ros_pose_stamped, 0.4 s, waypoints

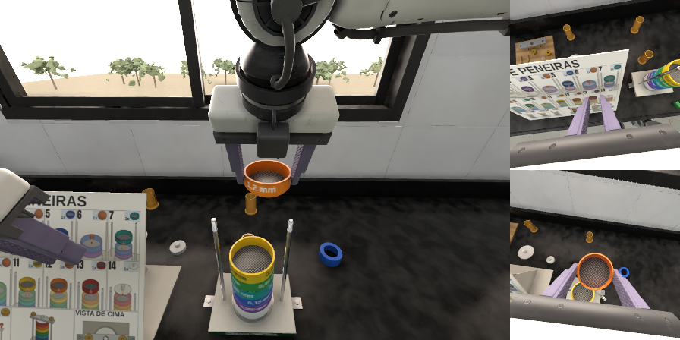R 449 -80 1194, 50 -10 -86, -18 -98 0, 81. L 388 231 1129, 35 -6 -93, -16 -99 0, 25. Base. Head -9 30. Camera 159 -13 1374, 86 -13 -50, -15 -99 0
right_pose: {position: {x: 0.4487, y: -0.0795, z: 1.1941}, orientation: {x: 0.961, y: -0.088, z: 0.261, w: 0.026}}
right_gripper: {position: 0.0812}
left_pose: {position: {x: 0.3876, y: 0.2312, z: 1.1289}, orientation: {x: 0.980, y: -0.081, z: 0.182, w: 0.014}}
left_gripper: {position: 0.0247}
base: {forward: 0.0000, left: 0.0000, turn_left: 0.000}
head: {pan: -0.151, tilt: 0.520}

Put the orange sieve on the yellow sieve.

right_pose: {position: {x: 0.3692, y: -0.0442, z: 1.1768}, orientation: {x: 0.962, y: -0.084, z: 0.257, w: 0.025}}
right_gripper: {position: 0.0765}
left_pose: {position: {x: 0.3877, y: 0.2310, z: 1.1291}, orientation: {x: 0.980, y: -0.081, z: 0.182, w: 0.015}}
head: {pan: -0.152, tilt: 0.522}
